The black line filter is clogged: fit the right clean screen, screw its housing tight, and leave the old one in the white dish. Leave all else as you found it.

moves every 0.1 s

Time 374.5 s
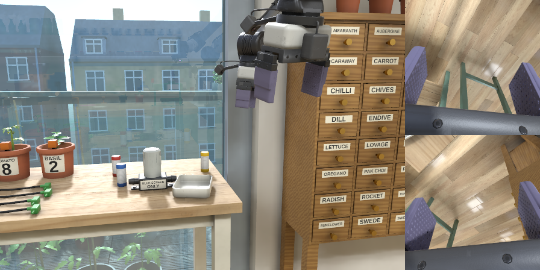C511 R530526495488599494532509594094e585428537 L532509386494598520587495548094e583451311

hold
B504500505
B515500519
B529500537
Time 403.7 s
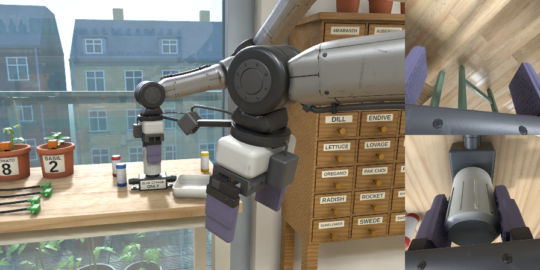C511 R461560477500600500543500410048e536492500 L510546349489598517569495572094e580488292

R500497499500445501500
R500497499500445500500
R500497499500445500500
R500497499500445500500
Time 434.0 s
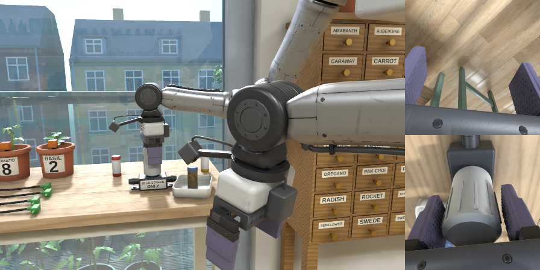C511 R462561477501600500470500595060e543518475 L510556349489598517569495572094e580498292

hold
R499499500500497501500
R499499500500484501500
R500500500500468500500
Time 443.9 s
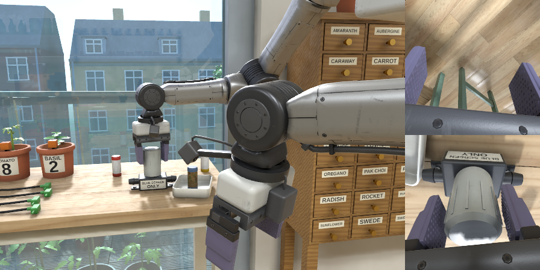C511 R461561477500600501408500460060e540505498 L510556349489598517569495572094e580498292

R500500500499445500500
R500500500499444500500
R500499500500444500500
R500499500500445500500
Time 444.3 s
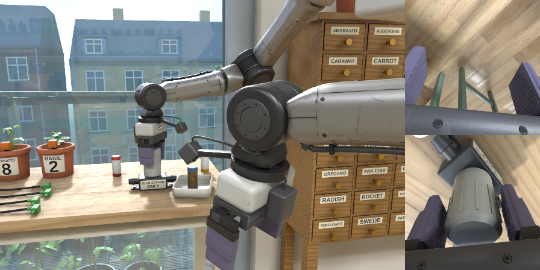C511 R462561477500600500478500402060e536497505 L510556349489598517569495572094e580498292

R499500500500445500500
R500500500500445500500
R500500500500445500500
R500500500500445500500
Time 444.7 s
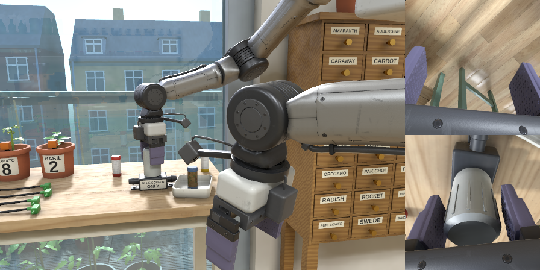C511 R462561477500600500557500418060e532490510 L510556349489598517569495572094e580498292

R500500500500444500500
R500500500500444500500
R500499500500445500500
R500499500500445499500
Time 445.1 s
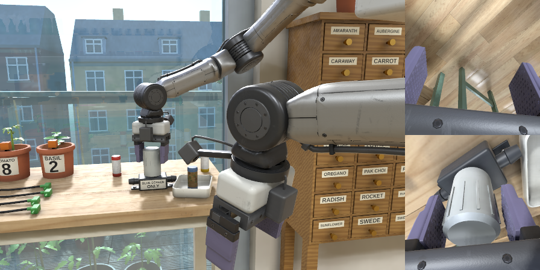C511 R462561477500600500597500477060e529485512 L510556349489598517569495572094e580498292

R500500500500445500500
R499500500500445500500
R500500500500444500500
R500500500500444500500
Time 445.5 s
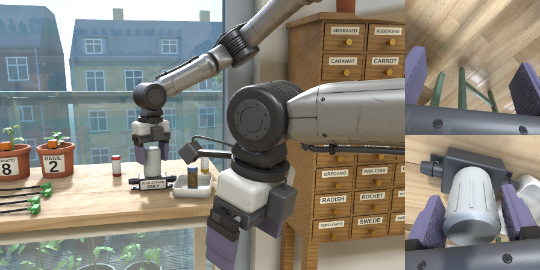C511 R461561477500600500577500564060e526480513 L510556349489598517569495572094e580498292

R500500500500444500500
R500500500500445500500
R500500500500445500500
R500500500500450500500
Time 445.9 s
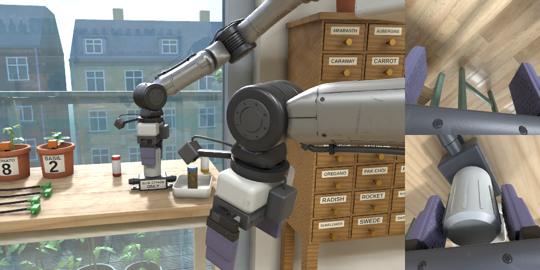C511 R462562477500600500504500600060e524477514 L510556349489598517569495572094e580498292

R500500500500459500500
R500500500500472500500
R500500500500487500500
hold
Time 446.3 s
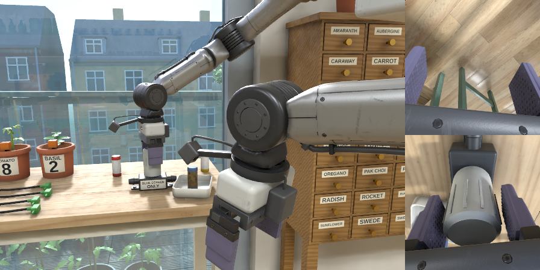C511 R462561477500600500462500592060e523476514 L510556349489598517569495572094e580498292

hold
R500500500500500500460
R500500500500500500460
R500500500500500500460
hold
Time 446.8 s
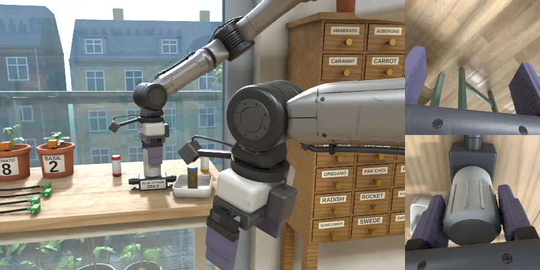C511 R462561477500600500461500592054e523476514 L510556349489598517569495572094e580498292

R500500500500500500460
R500500500500500500490
R500500500500503500490
R500500500500517500490
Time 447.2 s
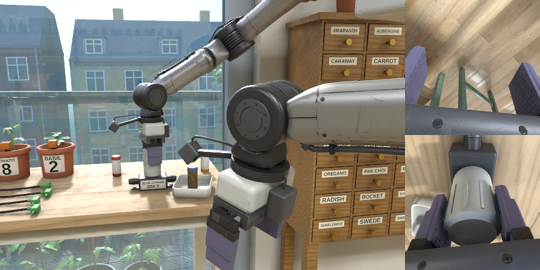C511 R462561477500600500466500594048e523476514 L510556349489598517569495572094e580498292

R500500500500532500500
R500500500500544500500
R500501500500550500500
R500501500500552500500
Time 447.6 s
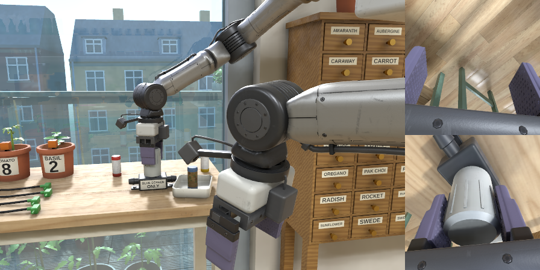C511 R462562477500600500522500598048e524478514 L510556349489598517569495572094e580498292

R500501500500552500500
R500501500500553500500
R500501501500553500500
R500501501500552500500
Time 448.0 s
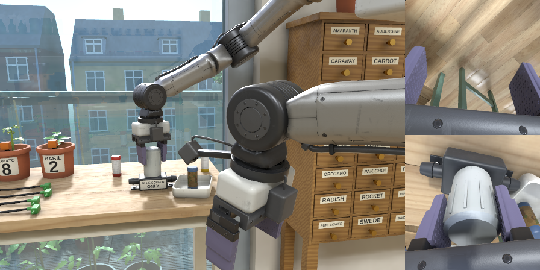C511 R461562476500600500585500553048e526481513 L510556349489598517569495572094e580498292

R500501501500552500500e508512497
R500501501500553500500
R500501501500553500500
R500501501500553500500
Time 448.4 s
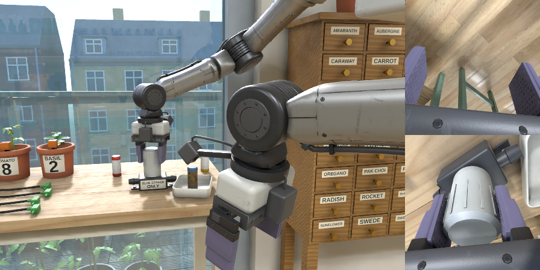C511 R461562476500600500595500468048e529485511 L510556349489598517569495572094e580498292

R501501501500552500500
R501501501500552500500
R501501501500553500500
R501501501500553500500
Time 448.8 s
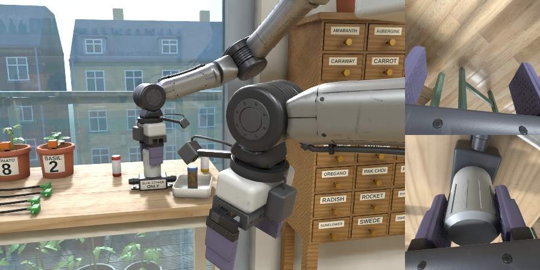C511 R461562476500600500544500410048e532490509 L510556349489598517569495572094e580498292

R501502501500552500500
R501502500500552500500
R501502500500553500500
R501501500500553500500
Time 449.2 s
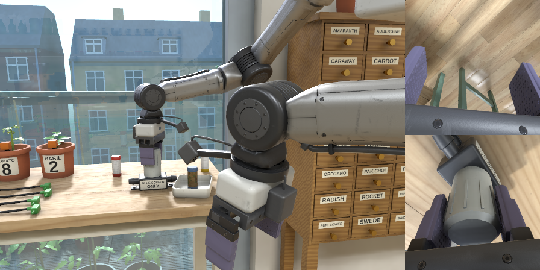C511 R461562477500600500468500405048e535497506 L510556349489598517569495572094e580498292

R501501500501552500500
R501501500500552500500
R501501500500553500500
R501501500500553499500
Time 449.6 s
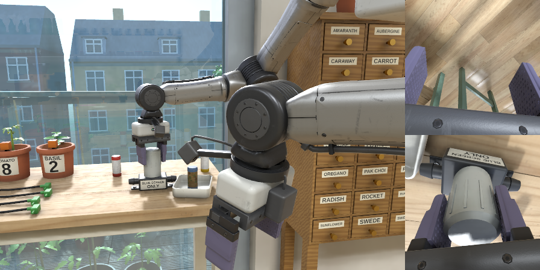C511 R461562477500600500410500456048e539504500 L510556349489598517569495572094e580498292

R501501499500552499500
R501501499500552500500
R501501499500552500500
R501501499500553499500
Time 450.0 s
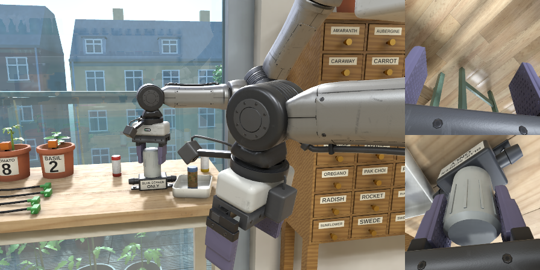C511 R461562477500600500405500532048e542511490 L510556349489598517569495572094e580498292

R500501499500552499500
R500501499500546500500
R500501499500539500500
R500501499500532500500
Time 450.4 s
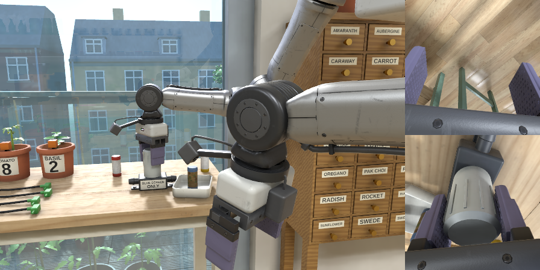C511 R461562477500600500444500583048e543517480 L510556349489598517569495572094e580498292

R500501499500526500500e500504488
R500501499500521500500
R500501500500517500500
R500501500500510500500
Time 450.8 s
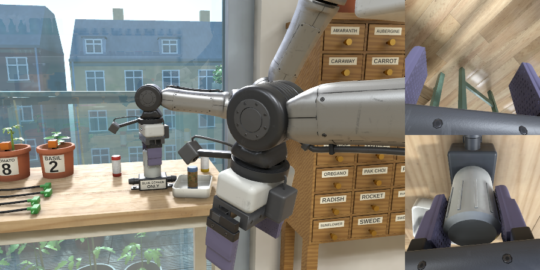C511 R462562477500600500466500594049e543518475 L510556349489598517569495572094e580498292

hold
hold
R500501500500503500522
hold
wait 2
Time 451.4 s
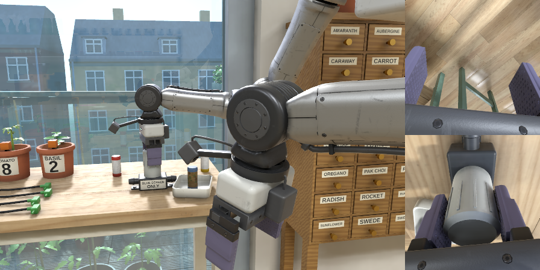C511 R462562477500600500467500594048e543518475 L510556349489598517569495572094e580498292

hold
hold
hold
hold
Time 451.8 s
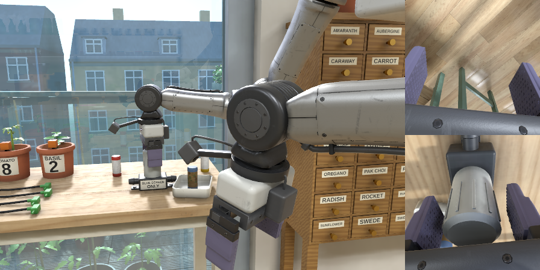C511 R462563477501600500469500595070e543518475 L510556349489598517569495572094e580498292

R500498500
R500487499
R499474500500500501500
R498462501501498505500
